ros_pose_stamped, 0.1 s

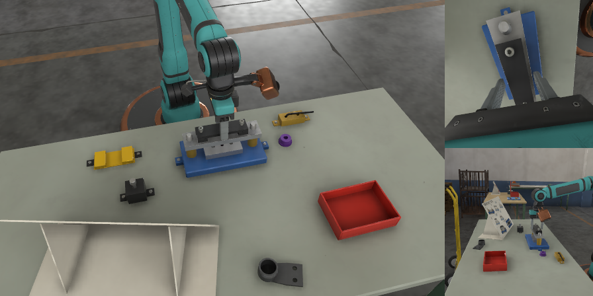R 637 -16 116, 0 -1 -100, -99 17 0, 58. Base. Camera 1306 -265 810, -63 23 -74, 37 93 -3
pose: {position: {x: 0.6367, y: -0.0164, z: 0.1163}, orientation: {x: 0.646, y: -0.764, z: 0.002, w: 0.002}}
gripper: {position: 0.0584}
base: {forward: 0.0000, left: 0.0000, turn_left: 0.000}

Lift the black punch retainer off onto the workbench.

pose: {position: {x: 0.6365, y: -0.0164, z: 0.1108}, orientation: {x: 0.646, y: -0.764, z: 0.002, w: -0.002}}
base: {forward: -0.0001, left: 0.0000, turn_left: 0.000}
